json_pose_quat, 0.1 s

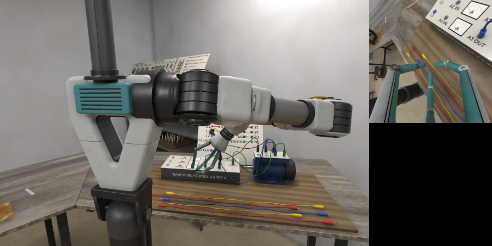R 464 -104 1040, -4 63 -78, 21 -76 -62, 24, tips 0 -18 199, 16 9 200, -16 9 200. Base. Camera -462 -307 1461, 94 26 -21, 26 -97 -3
{"arm": {"position": [0.464, -0.104, 1.040], "rotation": [0.333, -0.937, -0.107, -0.017], "gripper": 0.024, "thumb": [0.000, -0.018, 0.199], "index": [0.016, 0.009, 0.200], "middle": [-0.016, 0.009, 0.200]}, "base": [0.000, 0.000, 0.000]}

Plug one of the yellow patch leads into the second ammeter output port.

{"arm": {"position": [0.441, -0.051, 1.002], "rotation": [0.411, -0.911, -0.040, 0.003], "index": [0.016, 0.010, 0.200], "middle": [-0.016, 0.009, 0.199]}}
